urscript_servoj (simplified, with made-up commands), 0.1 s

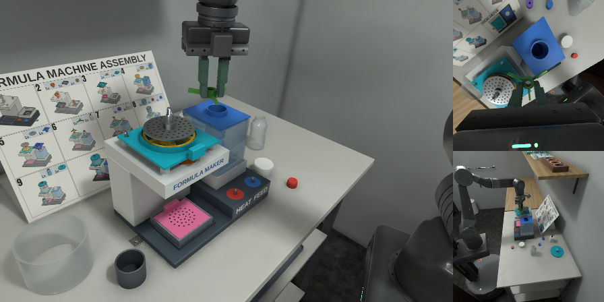R joints -10 26 73 0 81 55, 554 23 287, 0 -1 -100, -70 -72 1, 23. Torso joints 425. Base. Camera 286 524 516, 34 -77 -54, -88 -46 9
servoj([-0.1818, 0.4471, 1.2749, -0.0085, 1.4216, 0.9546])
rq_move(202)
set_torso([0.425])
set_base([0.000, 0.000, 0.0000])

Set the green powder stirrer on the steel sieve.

servoj([-0.2634, 0.4832, 1.1820, -0.0036, 1.4763, 1.0346])
rq_move(228)
set_base([0.000, 0.000, 0.0001])
